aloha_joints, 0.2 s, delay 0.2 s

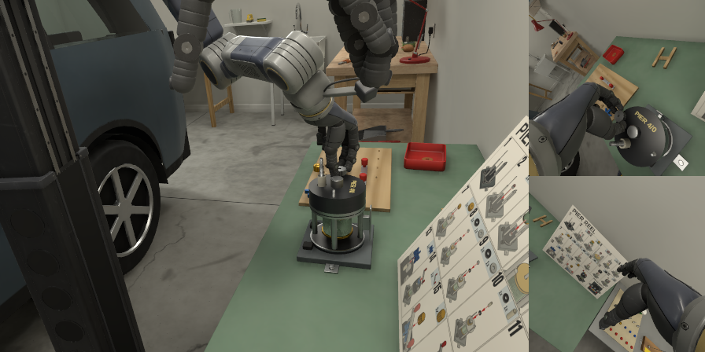R joints 93 49 -53 121 60 -100 1, 369 -393 1248, 0 0 -100, 100 0 0, 96, tips 15 -12 123, 21 106 124, 4 106 125, -13 107 122, -28 104 102. L joints -11 31 -51 71 -11 -106 110, 450 22 993, 0 0 -100, -55 -84 0, 20, tips 15 -28 124, 24 -62 125, 7 -64 125, -10 -40 66, -22 -39 59. Torso joints 817. Base. Camera 387 -644 1288, -11 90 -42, 99 8 -8
[-0.200, 0.542, -0.889, 1.240, -0.191, -1.858, 1.921, 0.21, 0.015, -0.028, 0.124, 0.024, -0.062, 0.125, 0.007, -0.064, 0.125, -0.010, -0.040, 0.066, -0.022, -0.039, 0.059, 1.615, 0.855, -0.921, 2.104, 1.055, -1.740, 0.012, 1.00, 0.015, -0.012, 0.123, 0.021, 0.106, 0.124, 0.004, 0.106, 0.125, -0.013, 0.107, 0.122, -0.028, 0.104, 0.102, 0.817, 0.000, 0.000, 0.000]

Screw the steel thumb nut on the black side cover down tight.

[-0.070, 0.477, -0.996, 1.357, -0.246, -1.745, 1.712, 0.02, 0.016, -0.037, 0.122, 0.023, -0.058, 0.124, 0.006, -0.059, 0.123, -0.010, -0.040, 0.061, -0.021, -0.039, 0.055, 1.613, 0.857, -0.920, 2.107, 1.056, -1.741, 0.016, 1.00, 0.015, -0.012, 0.123, 0.021, 0.106, 0.124, 0.004, 0.106, 0.125, -0.013, 0.107, 0.122, -0.028, 0.104, 0.102, 0.817, 0.000, 0.000, 0.000]
